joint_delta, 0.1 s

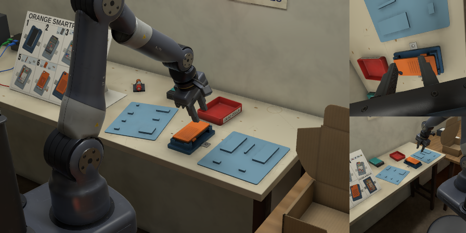R joints -3 24 103 0 31 82, 515 26 135, 38 2 -93, -91 -19 -38, 38. Torso joints 516. Camera -561 -1029 963, 59 64 -49, 72 -69 -4

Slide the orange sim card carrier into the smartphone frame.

R500501506496489503531
